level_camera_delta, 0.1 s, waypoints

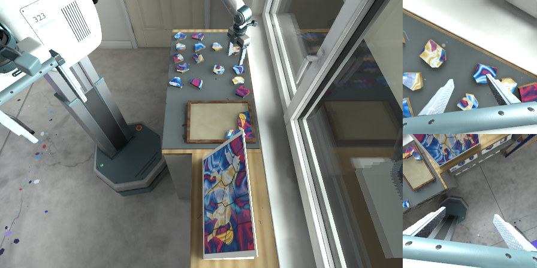R -334 443 302, 0 100 0, -58 0 -81, 128. L 193 935 1037, -1 100 0, 57 0 -82, 87. Base. Camera 1004, 0 87 50, 100 0 0

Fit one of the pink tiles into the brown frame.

R499500499 L505506582500512499500 B500501500
